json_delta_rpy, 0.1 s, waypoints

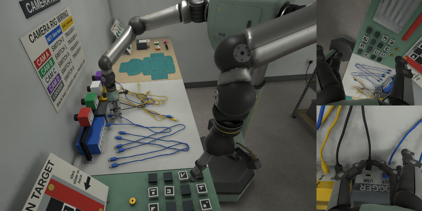R 543 -485 44, 0 0 -100, 49 87 0, 11, tips 0 -16 144, 23 81 144, 0 13 145, -23 78 145. L 645 280 334, 1 0 -100, 94 -33 1, 126, tips 0 76 145, 23 -102 129, 0 -74 147, -23 -102 129. Base. Camera 948 408 791, -51 -60 -62, -73 68 -5

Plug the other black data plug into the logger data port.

{"right": {"position": {"x": -1.0, "y": 0.5, "z": 0.8}, "rotation": {"roll": -0.1, "pitch": -0.1, "yaw": 0.0}, "grip": 0.00, "thumb": {"thumb_x": 0.0, "thumb_y": 12.8, "thumb_z": -5.4}, "index": {"index_x": 0.0, "index_y": 0.5, "index_z": -0.3}, "middle": {"middle_x": 0.0, "middle_y": -19.6, "middle_z": -9.2}, "ring": {"ring_x": 0.0, "ring_y": -0.3, "ring_z": -0.5}}, "left": {"position": {"x": -0.3, "y": 0.0, "z": 0.1}, "thumb": {"thumb_x": 0.0, "thumb_y": 0.2, "thumb_z": -0.1}, "index": {"index_x": 0.0, "index_y": 0.3, "index_z": 0.7}, "ring": {"ring_x": 0.0, "ring_y": 0.3, "ring_z": 0.7}}}
